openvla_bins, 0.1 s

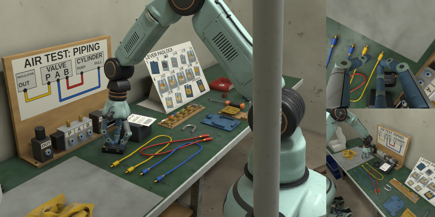R -165 112 1167, -9 96 26, -79 -23 57, 18, tips 0 -34 147, 8 4 147, -8 4 147. Base. Camera 676, 2 -92 -40

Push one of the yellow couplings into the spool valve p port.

127 131 135 126 133 130 31 128 128 128 128 128 128 128 128 128 128 128 128
